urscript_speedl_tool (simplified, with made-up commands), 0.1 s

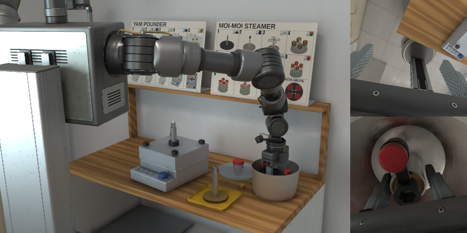R 345 650 1429, 0 100 0, 70 0 72, 54. L -414 113 1836, 0 100 0, 92 0 -39, 110. Camera 703, -1 27 96, 100 3 0

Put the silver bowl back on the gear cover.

right: speedl(in_tool([0.002, -0.001, 0.003, 0.00, 0.00, 0.00]), a=5)
right: rq_move(223)
left: speedl(in_tool([0.000, 0.000, 0.000, 0.00, 0.00, 0.00]), a=5)
left: rq_move(0)
